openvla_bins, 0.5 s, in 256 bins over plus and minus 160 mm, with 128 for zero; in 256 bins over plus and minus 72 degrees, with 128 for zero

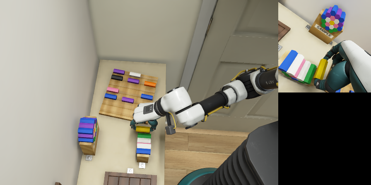R 13 137 1009, -4 57 82, -100 -9 2, 32, tips 15 13 124, 15 77 125, 6 45 64, -10 42 58, -22 41 52. Camera 1040, 2 -53 -85

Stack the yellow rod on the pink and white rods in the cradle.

132 150 113 128 127 126 47 128 128 128 128 128 128 128 128 128 128 128 128 128 128 128
